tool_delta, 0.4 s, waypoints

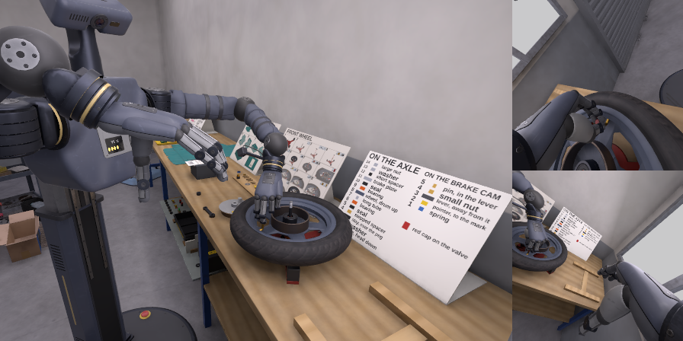R -108 156 382, 25 97 7, 93 -26 27, 96, tips 15 -11 124, 21 103 125, 4 105 126, -13 105 122, -28 103 103. L 26 401 717, 0 100 1, 22 -1 97, 0, tips 16 -42 124, 23 -53 124, 6 -61 124, -10 -42 56, -22 -42 51. Base. Camera 523, 1 34 94, 100 -2 0

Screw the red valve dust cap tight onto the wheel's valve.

R500499500t500500500i500501500m501500500r500501500l500500500 L499498499500499560499t500481493i499505499m499510496r500499500l501500500 B500500500
